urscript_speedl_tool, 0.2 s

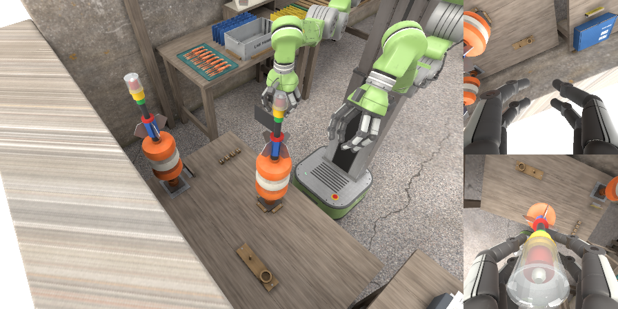R 130 599 690, 1 100 0, -86 1 51, 43, tips 18 -30 147, 18 30 146, -18 30 147, -18 -30 147. L 265 528 466, -40 83 -39, 32 -27 -91, 35, tips 18 26 147, 18 -25 147, -18 -25 146, -18 25 146. Base. Camera 1235, -4 77 64, 100 6 0

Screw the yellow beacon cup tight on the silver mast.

speedl(in_tool([0.002, -0.001, -0.002, 0.00, 0.00, 0.07]), a=5) # right
rq_move(191) # right
set_thumb([0.000, 0.019, 0.000]) # right
set_index([0.000, -0.028, 0.003]) # right
set_middle([0.000, -0.019, 0.000]) # right
set_ring([0.000, 0.019, 0.000]) # right
speedl(in_tool([0.000, 0.000, 0.000, 0.00, 0.00, 0.00]), a=5) # left
rq_move(184) # left
set_thumb([0.000, 0.000, 0.000]) # left
set_index([0.000, 0.000, 0.000]) # left
set_middle([0.000, 0.000, 0.000]) # left
set_ring([0.000, 0.000, 0.000]) # left
set_base([0.000, 0.000, 0.00])
